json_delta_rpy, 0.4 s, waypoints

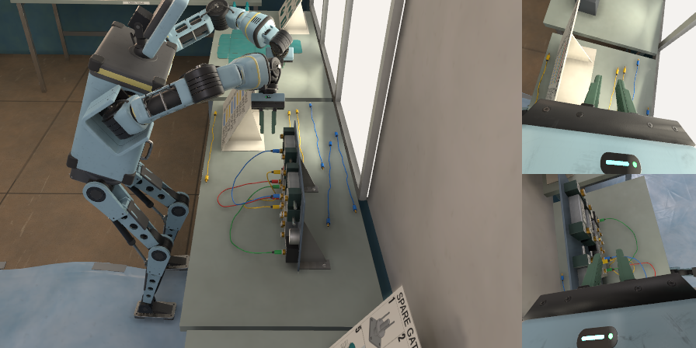R 522 -225 349, 0 -64 -77, -100 0 0, 26. L 580 337 326, 0 65 -76, 100 0 0, 26. Base. Camera 473 -1611 1218, 2 80 -61, 100 -1 1

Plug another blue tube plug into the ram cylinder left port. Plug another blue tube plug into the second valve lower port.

{"right": {"position": {"x": 0.4, "y": 0.9, "z": 0.0}, "rotation": {"roll": -0.1, "pitch": 0.0, "yaw": 0.0}}, "left": {"position": {"x": 0.4, "y": 0.7, "z": -0.6}, "rotation": {"roll": 0.0, "pitch": 0.1, "yaw": -0.1}}, "base": {"forward": 58.7, "left": 64.5, "turn_left": 0.0}}
